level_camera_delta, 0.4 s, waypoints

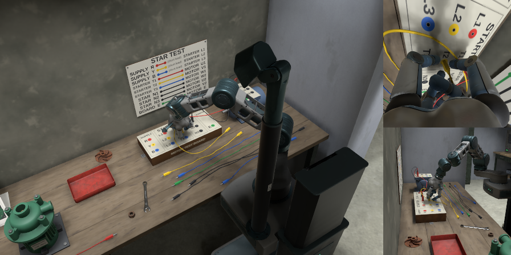R -129 1153 1276, 2 91 42, 4 -42 91, 0, tips 0 -35 158, 19 0 157, 0 -23 98, -20 0 157. Base. Camera 2006, -4 67 74, 100 7 0

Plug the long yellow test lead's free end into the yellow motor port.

R501481497496479490501t500500500i501500500m500499500r500500500 B500500500
